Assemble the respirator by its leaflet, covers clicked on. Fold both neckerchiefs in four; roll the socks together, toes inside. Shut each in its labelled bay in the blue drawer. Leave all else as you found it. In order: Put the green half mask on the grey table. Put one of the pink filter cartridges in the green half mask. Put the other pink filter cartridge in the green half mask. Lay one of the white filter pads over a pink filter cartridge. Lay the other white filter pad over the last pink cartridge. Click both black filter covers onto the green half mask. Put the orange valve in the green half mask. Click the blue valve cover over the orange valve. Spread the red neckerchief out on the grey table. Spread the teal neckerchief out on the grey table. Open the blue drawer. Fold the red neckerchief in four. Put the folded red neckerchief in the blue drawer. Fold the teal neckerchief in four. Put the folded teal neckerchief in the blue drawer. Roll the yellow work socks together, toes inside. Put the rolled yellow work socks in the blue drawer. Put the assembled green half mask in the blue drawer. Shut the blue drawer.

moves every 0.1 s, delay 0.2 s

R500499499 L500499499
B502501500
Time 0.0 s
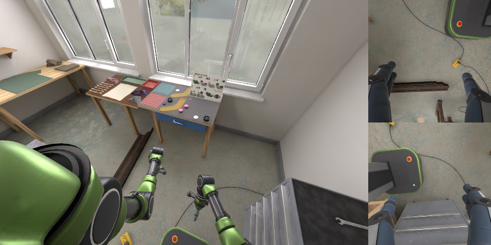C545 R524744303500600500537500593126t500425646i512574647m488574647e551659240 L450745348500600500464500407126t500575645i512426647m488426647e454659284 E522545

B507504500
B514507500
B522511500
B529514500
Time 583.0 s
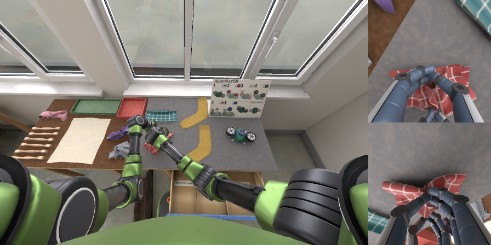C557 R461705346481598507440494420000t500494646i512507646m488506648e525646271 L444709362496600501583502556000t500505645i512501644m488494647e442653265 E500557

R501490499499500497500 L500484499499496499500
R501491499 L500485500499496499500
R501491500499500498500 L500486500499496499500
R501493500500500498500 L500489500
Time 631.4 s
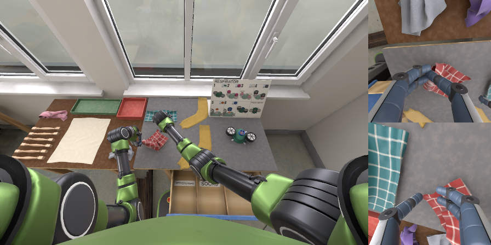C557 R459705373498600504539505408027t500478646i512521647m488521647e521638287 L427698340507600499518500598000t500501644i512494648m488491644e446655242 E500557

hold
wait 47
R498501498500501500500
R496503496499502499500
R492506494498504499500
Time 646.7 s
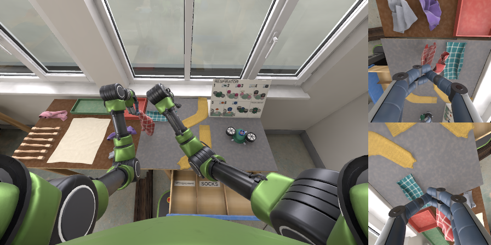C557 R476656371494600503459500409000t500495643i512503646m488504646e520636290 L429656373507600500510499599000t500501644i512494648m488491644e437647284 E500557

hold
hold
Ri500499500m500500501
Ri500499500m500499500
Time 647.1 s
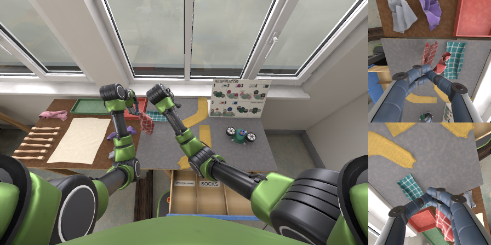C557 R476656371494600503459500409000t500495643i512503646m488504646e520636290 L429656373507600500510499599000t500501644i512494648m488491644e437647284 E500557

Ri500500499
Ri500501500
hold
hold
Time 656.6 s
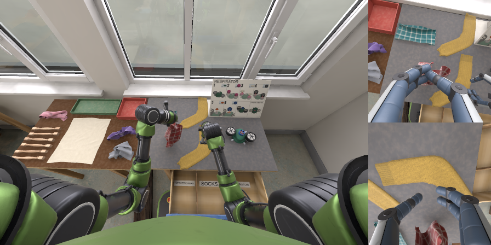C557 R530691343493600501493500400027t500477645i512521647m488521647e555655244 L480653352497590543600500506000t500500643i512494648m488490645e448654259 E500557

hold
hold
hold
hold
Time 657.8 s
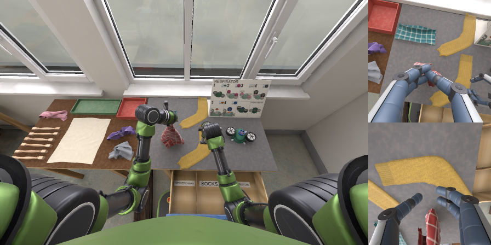C557 R530691343493600501493500400027t500477645i512521647m488521647e555655244 L480653352497590543600500506000t500500643i512494648m488490645e448654259 E500557

hold
hold
hold
hold
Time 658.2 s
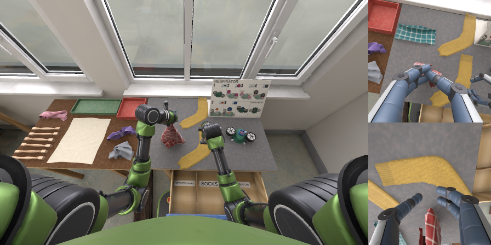C557 R530691343493600501493500400027t500477645i512521647m488521647e555655244 L480653352497590543600500506000t500500643i512494648m488490645e448654259 E500557

hold
hold
hold
hold
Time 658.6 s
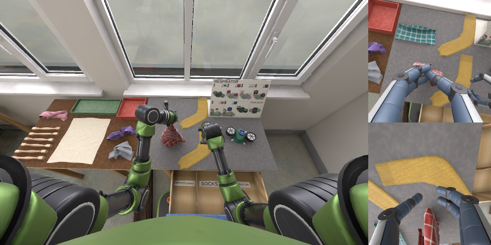C557 R530691343493600501493500400027t500477645i512521647m488521647e555655244 L480653352497590543600500506000t500500643i512494648m488490645e448654259 E500557

hold
hold
hold
hold
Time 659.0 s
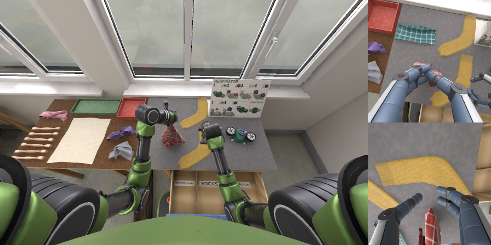C557 R530691343493600501493500400027t500477645i512521647m488521647e555655244 L480653352497590543600500506000t500500643i512494648m488490645e448654259 E500557

hold
hold
hold
hold
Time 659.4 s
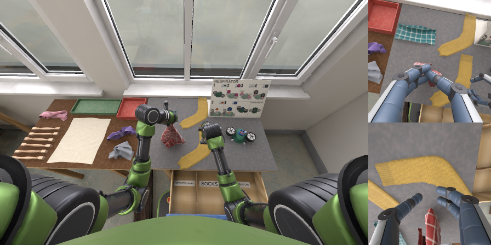C557 R530691343493600501493500400027t500477645i512521647m488521647e555655244 L480653352497590543600500506000t500500643i512494648m488490645e448654259 E500557

hold
hold
hold
hold
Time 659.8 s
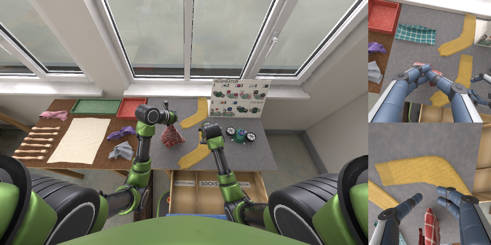C557 R530691343493600501493500400027t500477645i512521647m488521647e555655244 L480653352497590543600500506000t500500643i512494648m488490645e448654259 E500557

hold
hold
hold
hold
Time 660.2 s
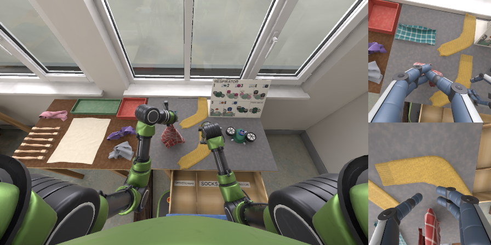C557 R530691343493600501493500400027t500477645i512521647m488521647e555655244 L480653352497590543600500506000t500500643i512494648m488490645e448654259 E500557

hold
hold
hold
hold
hold
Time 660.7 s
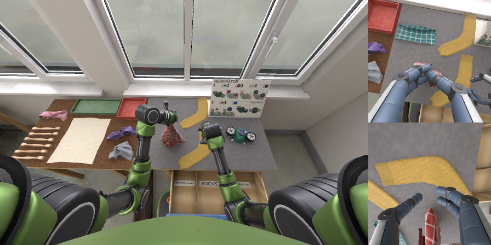C557 R530691343493600501493500400027t500477645i512521647m488521647e555655244 L480653352497590543600500506000t500500643i512494648m488490645e448654259 E500557

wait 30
L500496500502501500500
L500492501503502500500
L499487502504503500500
L499483504505504500500
L499482506506504500500
L499481508507505500500
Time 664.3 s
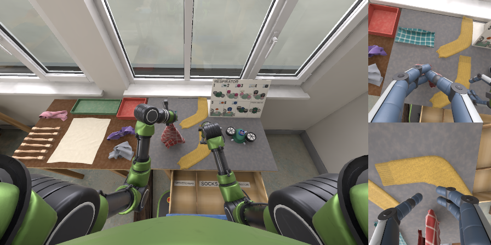C557 R530691343493600501493500400027t500477645i512521647m488521647e555655244 L480650353499588547600500503000t500500643i512494648m488490645e448654261 E500557

L499482512507505500500
L499483515506505500500
L499487518505504500500
L499491520504503500500
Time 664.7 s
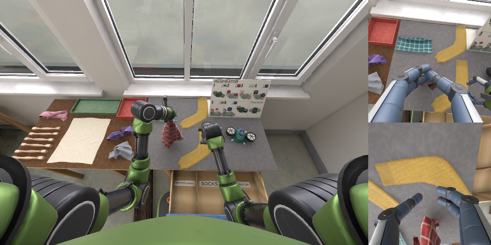C557 R530691343493600501493500400027t500477645i512521647m488521647e555655244 L480643358502584554600500496000t500500643i512494648m488490645e448653264 E500557

L499494521504503500500
L499495522504503500500
L499496522503503500500
L499496522503502500500
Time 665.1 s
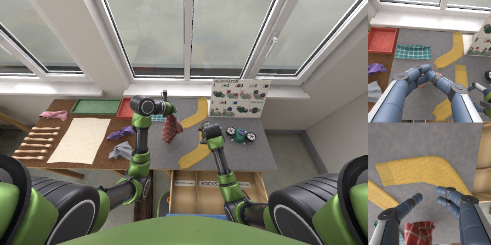C557 R530691343493600501493500400027t500477645i512521647m488521647e555655244 L480641365504582557600500493000t500500643i512494648m488490645e449652270 E500557

L499497522503502500500
L500497522503502500500
L500497520503502500500
L499497518502502500500
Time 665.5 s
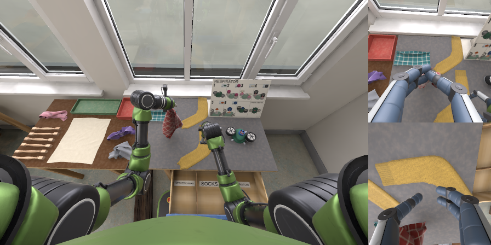C557 R530691343493600501493500400027t500477645i512521647m488521647e555655244 L479640373505580560600500491000t500500643i512494648m488490645e449650275 E500557

L499497514502502500500
L499498511
hold
hold
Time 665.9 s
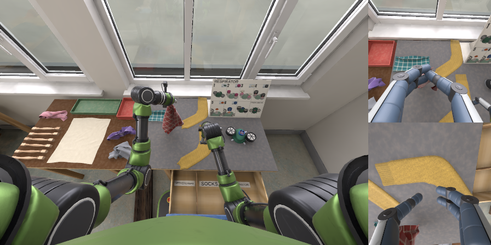C557 R530691343493600501493500400027t500477645i512521647m488521647e555655244 L479640379507579561599501488000t500500643i512494648m488490645e449649279 E500557

hold
L500499499
hold
hold
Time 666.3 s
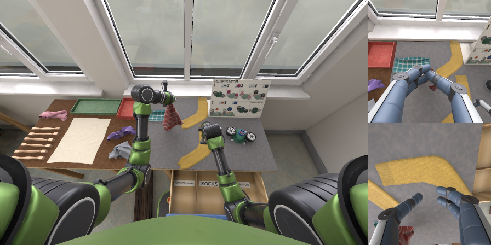C557 R530691343493600501493500400027t500477645i512521647m488521647e555655244 L479640379507579561599501488000t500500643i512494648m488490645e449649280 E500557

hold
hold
hold
hold
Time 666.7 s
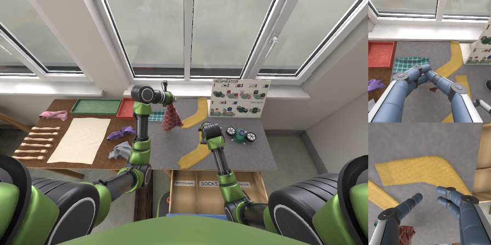C557 R530691343493600501493500400027t500477645i512521647m488521647e555655244 L479640379507579561599501488000t500500643i512494648m488490645e449649280 E500557

hold
hold
hold
hold
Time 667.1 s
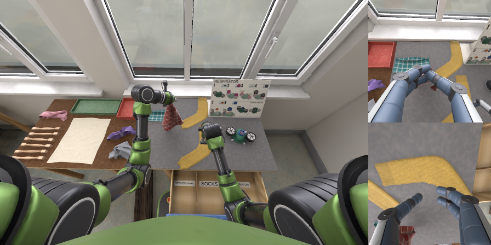C557 R530691343493600501493500400027t500477645i512521647m488521647e555655244 L479640379507579561599501488000t500500643i512494648m488490645e449649280 E500557

hold
hold
hold
hold
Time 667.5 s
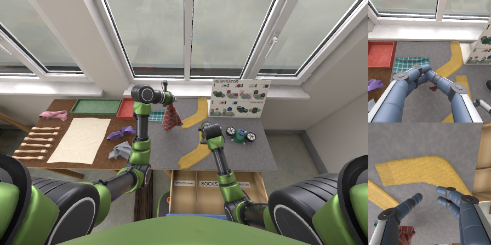C557 R530691343493600501493500400027t500477645i512521647m488521647e555655244 L479640379507579561599501488000t500500643i512494648m488490645e449649280 E500557

hold
hold
hold
hold
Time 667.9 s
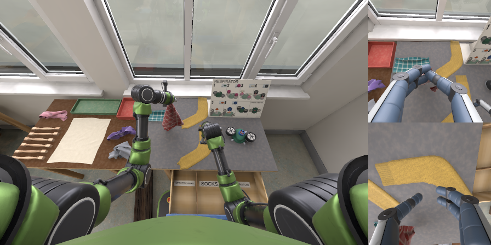C557 R530691343493600501493500400027t500477645i512521647m488521647e555655244 L479640379507579561599501488000t500500643i512494648m488490645e449649280 E500557

hold
hold
hold
hold
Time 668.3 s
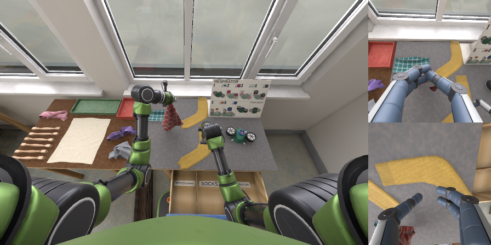C557 R530691343493600501493500400027t500477645i512521647m488521647e555655244 L479640379507579561599501488000t500500643i512494648m488490645e449649280 E500557

hold
hold
hold
hold
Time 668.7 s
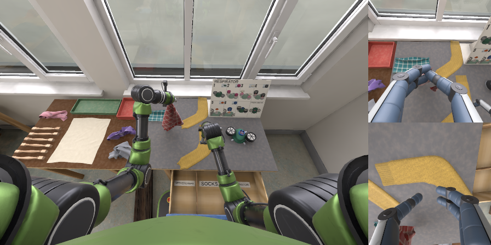C557 R530691343493600501493500400027t500477645i512521647m488521647e555655244 L479640379507579561599501488000t500500643i512494648m488490645e449649280 E500557

hold
hold
hold
hold
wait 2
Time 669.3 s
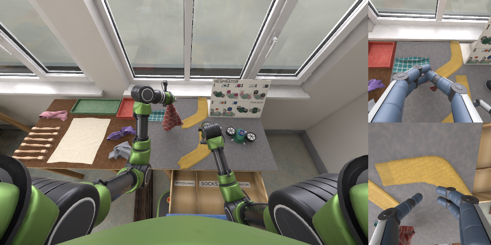C557 R530691343493600501493500400027t500477645i512521647m488521647e555655244 L479640379507579561599501488000t500500643i512494648m488490645e449649280 E500557

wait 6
L498504496499501500500
L496509493498501500500
L493516490496501500500
L490519487495501500500
L488521484494501500500
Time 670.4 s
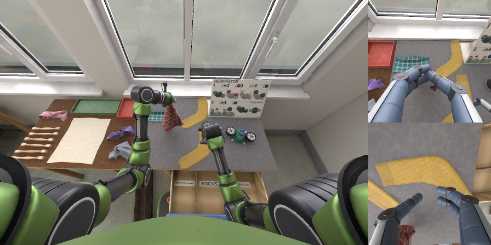C557 R530691343493600501493500400027t500477645i512521647m488521647e555655244 L478642378507579560599501487000t500500643i512494648m488490645e448649278 E500557

L486521482494501500500
L485520480494501500500
L484520479494500501500
L483520479495500501500
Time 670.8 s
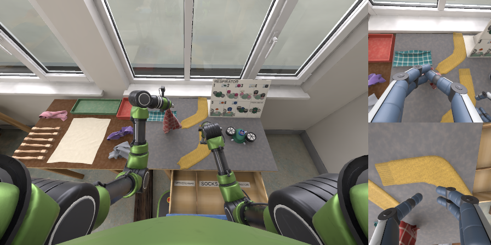C557 R530691343493600501493500400027t500477645i512521647m488521647e555655244 L474649373508583555599500486000t500500643i512494648m488490645e447651273 E500557

L483520479495500501500
L483520480495500501500
L484520480494499501500
L484521480494499501500
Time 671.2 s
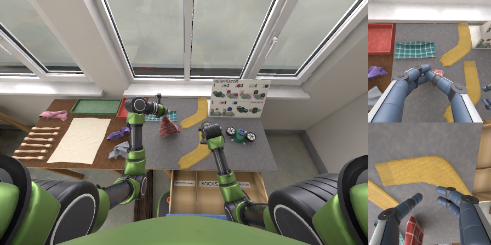C557 R530691343493600501493500400027t500477645i512521647m488521647e555655244 L469656366507587550599500486000t500500643i512494648m488490645e445653267 E500557

L484521481495499500500
L484522482495499500500
L484522482495498500500
L485523482495498501500
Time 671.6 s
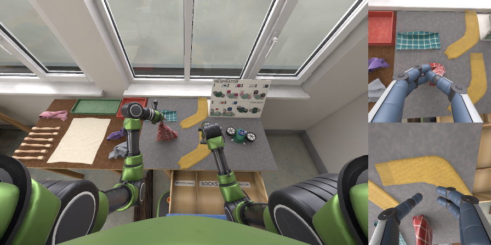C557 R530691343493600501493500400027t500477645i512521647m488521647e555655244 L463663360506590544599499487000t500500643i512494648m488490645e444654261 E500557

L485523482495498501500
L485523482495498501500
L485522482495498500500
L484522481494498500500
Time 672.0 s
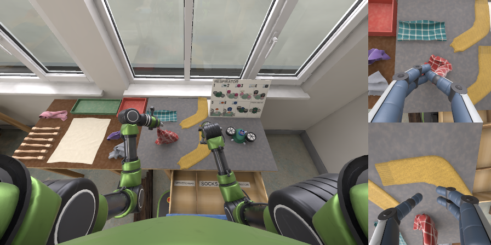C557 R530691343493600501493500400027t500477645i512521647m488521647e555655244 L458671354505592539599499489000t500500643i512494648m488490645e444655255 E500557

L484522482495499501500
L484523482495499501500
L485523482495498501500
L485523482495498500500
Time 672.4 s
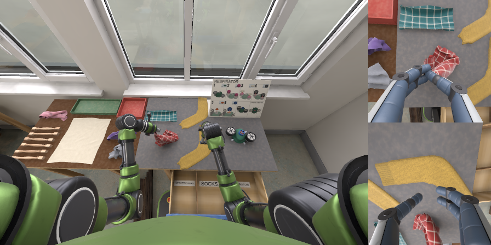C557 R530691343493600501493500400027t500477645i512521647m488521647e555655244 L452679348504594533600499491000t500500643i512494648m488490645e444655250 E500557

L485522482495498500500
L484522482495498501500
L484523482495498501500
L484523482494498501500
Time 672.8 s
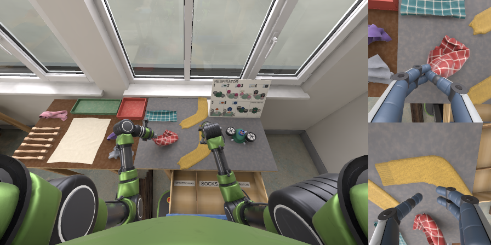C557 R530691343493600501493500400027t500477645i512521647m488521647e555655244 L447687342503596528600499493000t500500643i512494648m488490645e445655245 E500557

L485522482495498501500
L485523482495498501500
L485523482495499500500
L484522482495499500500
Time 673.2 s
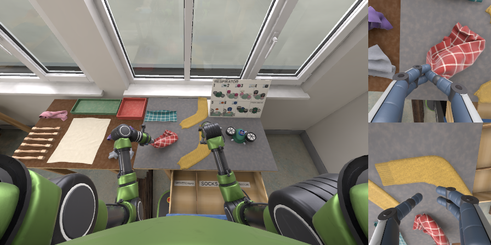C557 R530691344493600501493500400027t500477645i512521647m488521647e555655244 L442695336502598522600499496000t500500643i512494648m488490645e446655242 E500557

L484522482495498500500
L484522482495498501500
L485523482495498501500
L486521483495498501500
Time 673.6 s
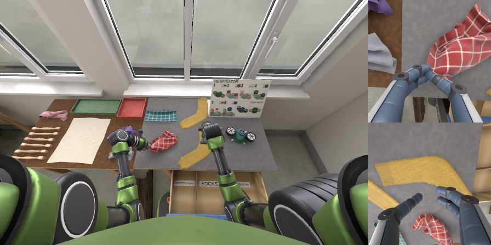C557 R530691344493600501493500400027t500477645i512521647m488521647e555655244 L436703330502599516600499498000t500500643i512494648m488490645e447655240 E500557

L488518485495499501500
L490514488496499501500
L492511491
L495507494
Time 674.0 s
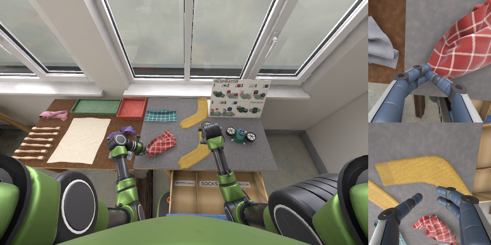C557 R530691344493600501493500400027t500477645i512521647m488521647e555655245 L431711324500600510600500499000t500500643i512494648m488490645e447655240 E500557

hold
hold
hold
R490500501
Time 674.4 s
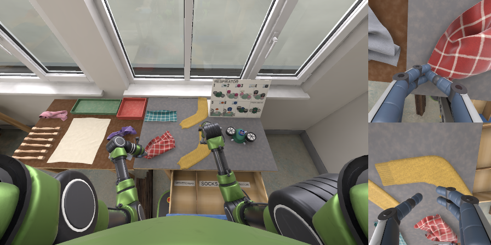C557 R531691343493600501493500400027t500477645i512521647m488521647e555655244 L430713323500600509600500500000t500500643i512494648m488490645e448655239 E500557

R479501503500501498500
R465501506500501497500
R457502507500501496500
R450502509500501496500 L500499499500500499500
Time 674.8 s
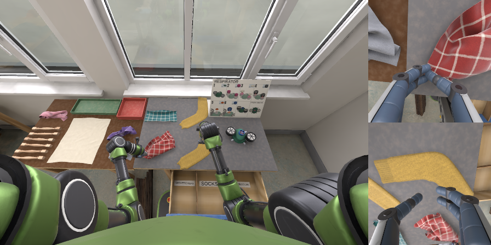C557 R523691345496600500492500400027t500477645i512521647m488521647e554655248 L430713323500600509600500500000t500500643i512494648m488490645e447655239 E500557

R447502509499501495500
R445502509499501495500
R444502509500501495500
R444502509500501495500
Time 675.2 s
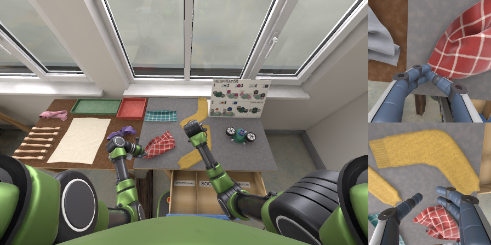C557 R507692348501600500491500400027t500477645i512521647m488521647e548654257 L430713323501600509600499500000t500500643i512494648m488490645e448655239 E500557

R444502510500501495500
R445502510500502495500
R445502509500502496500
R449501508500501496500
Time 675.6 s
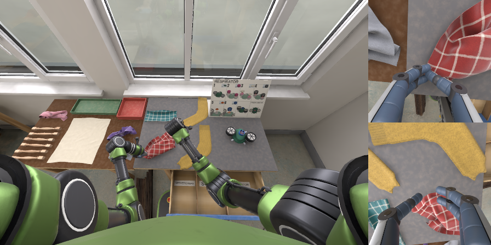C557 R488693352508600499490500401027t500477645i512521647m488521647e536650268 L430713323501600509600499500000t500500643i512494648m488490645e448655239 E500557

R455501507500501496500
R464501506
R473501504500501498500
R484500502
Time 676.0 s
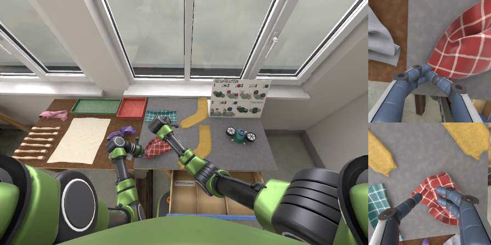C557 R473694355513599499488500401027t500477645i512521647m488521647e524644276 L430713323501600509600499500000t500500643i512494648m488490645e448655239 E500557

hold
hold
hold
hold
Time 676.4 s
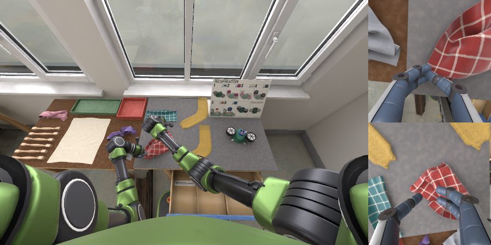C557 R468694355514599499488500401027t500477645i512521647m488521647e521642278 L430713323501600509600499500000t500500643i512494648m488490645e448655239 E500557

R499500499500502501500
R497501499500504501500
R495503499500507502500
R494504499500509502500
R493504499501510502500
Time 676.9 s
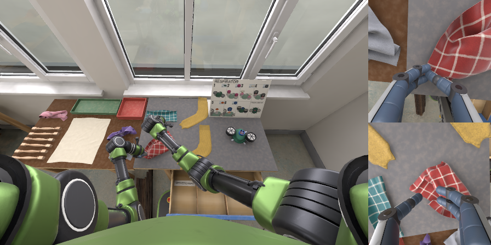C557 R467695355513599498484500401027t500477645i512521647m488521647e520641279 L430713323501600509600499500000t500500643i512494648m488490645e448655239 E500557

R492504499501511502500
R492504498501512502500
R492504498500512503500
R492504498501512503500
